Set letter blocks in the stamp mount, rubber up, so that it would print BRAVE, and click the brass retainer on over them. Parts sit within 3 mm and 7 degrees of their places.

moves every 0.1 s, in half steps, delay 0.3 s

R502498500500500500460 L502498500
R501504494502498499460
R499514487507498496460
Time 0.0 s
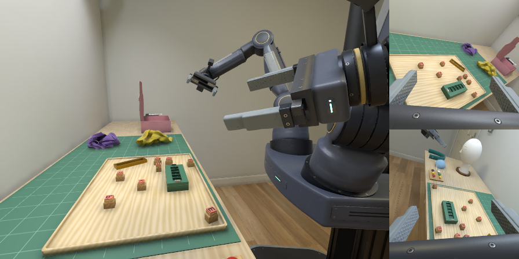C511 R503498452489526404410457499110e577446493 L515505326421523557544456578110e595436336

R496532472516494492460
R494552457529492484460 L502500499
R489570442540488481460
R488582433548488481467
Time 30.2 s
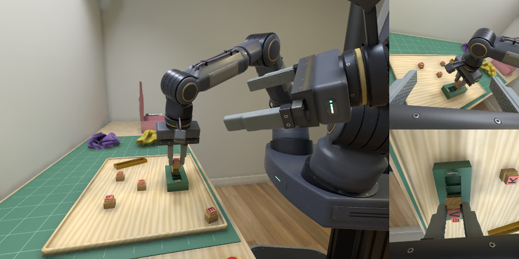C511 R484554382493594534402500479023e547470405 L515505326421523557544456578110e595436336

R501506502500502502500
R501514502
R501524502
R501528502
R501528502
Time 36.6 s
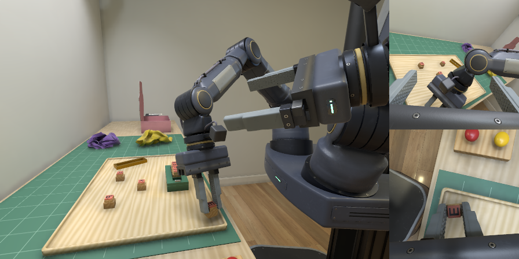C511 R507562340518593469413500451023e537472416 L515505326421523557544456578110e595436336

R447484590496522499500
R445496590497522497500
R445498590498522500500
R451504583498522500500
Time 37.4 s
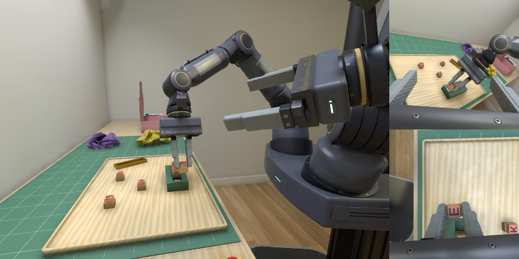C511 R489551369510592462403500475023e536462438 L515505326421523557544456578110e595436336

hold
R502500500
hold
hold
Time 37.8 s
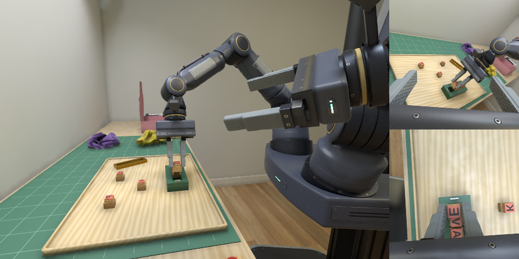C511 R485555375508591460402500480023e534463442 L515505326421523557544456578110e595436336

R502506500500502500500
R502514500e491508504
R502522500
R502526500
R504526501
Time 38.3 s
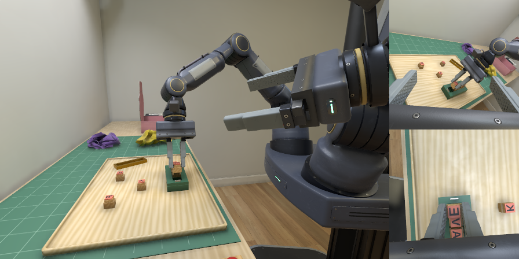C511 R485555375508592461402500480023e534463441 L515505326421523557544456578110e595436336

R504520501
R501514502
R501516502
hold
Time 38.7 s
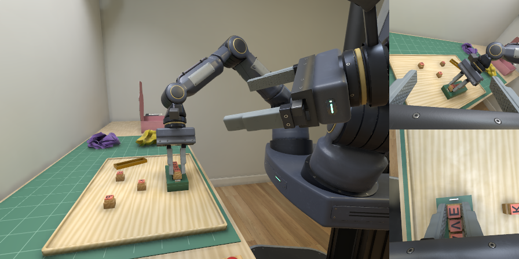C511 R485561375508592461402500481023e532466441 L515505326421523557544456578110e595435336

hold
R501506502
R501496502
R502492500
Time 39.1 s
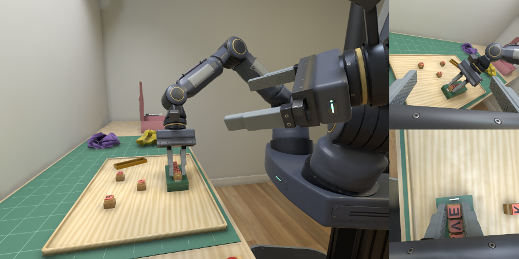C511 R485561375508591459402500481023e531466442 L516505326421523557544456578110e595435336

hold
R504492501500498500500
R503496503
R501502502
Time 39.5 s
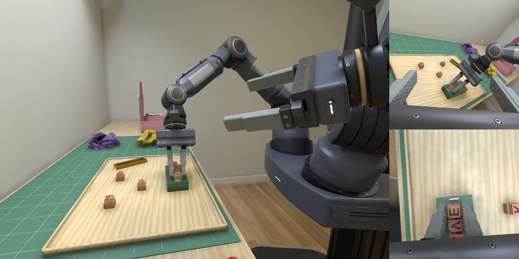C511 R485561375508592460402500481023e532466441 L515505326421523557544456578110e595436336

R501510502
R502514500
R502514500
hold
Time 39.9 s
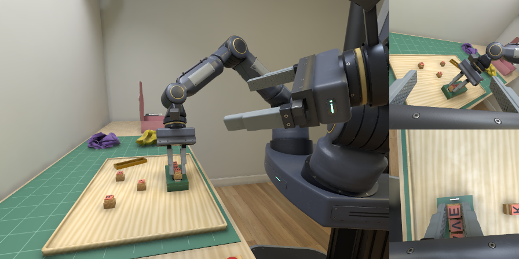C511 R485560375508592461402500480023e532465441 L515505326421523557544456578110e595436336

hold
R501508502
R502500500
R502484500
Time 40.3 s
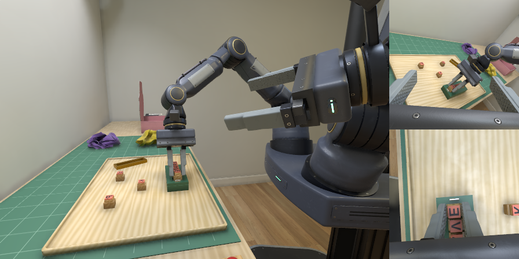C511 R485561375509591460402500480023e531466441 L516505326421523557544456578110e595435336

R502466500
R501456502505500503500
R503464503512500503500
R501484502512500503500
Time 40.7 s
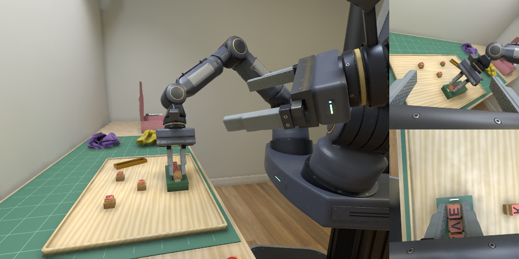C511 R485559375509592461402501480023e532466441 L515505326421523557544456578110e595436336

R501502502508500502500
hold
R501504502
hold
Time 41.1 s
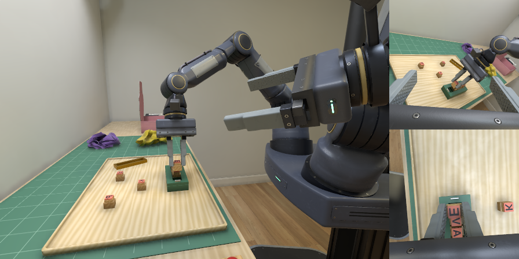C511 R485554375507594467402500480023e535462439 L516505325421523557544456578110e595435336

hold
R502504500492502498500
R502512500484502496500
R501522502486500497500
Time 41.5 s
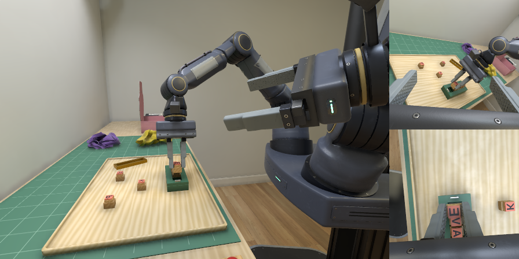C511 R485555375507594467402500480023e535462438 L515505326421523557544456578110e595435336

R502526500
R504526499498500501500
R502522500
R501516502
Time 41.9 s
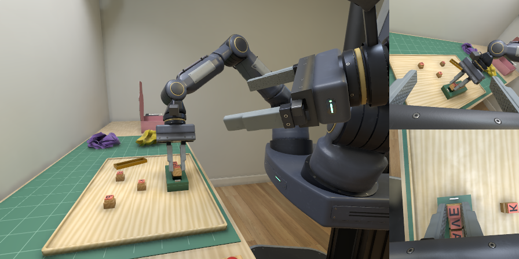C511 R485558375508591460402500480023e533464441 L515505326421523557544456578110e595435336

R501514502
R501516502
hold
hold
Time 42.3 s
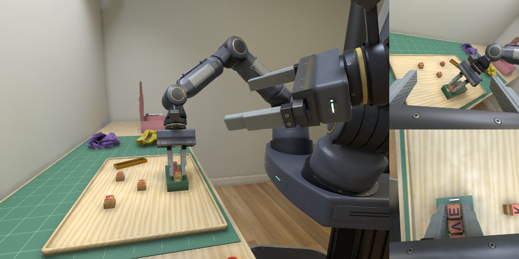C511 R485561375508591459402500480023e532466442 L516505326421523557544456578110e595435336

R501504502
R501494502
R501492502506500501500
R501490502506500501500
R503492503508498502500
R503496503508498502500
